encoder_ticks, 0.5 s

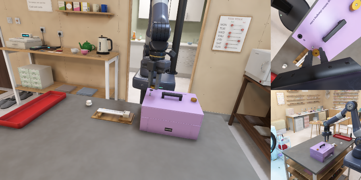R joints -8 27 97 0 57 -142, 457 54 1048, -1 0 -100, 49 87 -1, 24. Torso joints 591. Base. Camera 1094 84 1290, -91 -16 -39, -20 98 6
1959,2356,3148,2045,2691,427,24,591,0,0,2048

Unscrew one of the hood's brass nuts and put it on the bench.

1852,2441,2972,2044,2780,1132,19,591,0,0,2048
